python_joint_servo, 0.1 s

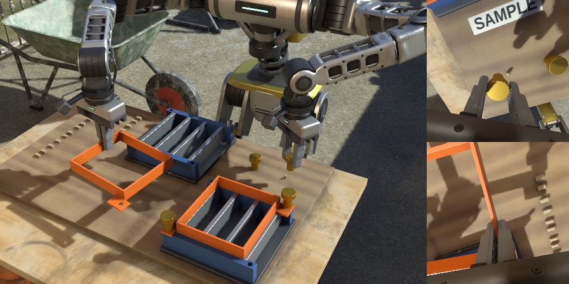R joints 99 19 -106 55 -76 85 -136, 582 -160 112, -1 -2 -100, -17 -99 2, 4. L joints 112 53 -119 111 -81 76 20, 415 234 91, 0 0 -100, -55 -83 0, 29. Torso joints 391. Base. Camera 1321 525 781, -72 -39 -57, -47 88 -1
right.servo_j([1.730, 0.333, -1.857, 0.963, -1.325, 1.484, -2.377])
right.gripper.move(0.004)
left.servo_j([1.956, 0.920, -2.069, 1.935, -1.414, 1.318, 0.350])
left.gripper.move(0.029)
torso.move(0.391)
base.move(0.000, 0.000, 0.000)

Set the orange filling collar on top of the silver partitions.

right.servo_j([1.786, 0.398, -1.872, 1.161, -1.300, 1.456, -2.099])
right.gripper.move(0.000)
left.servo_j([1.962, 0.929, -2.075, 1.890, -1.401, 1.326, 0.460])
left.gripper.move(0.000)
torso.move(0.390)
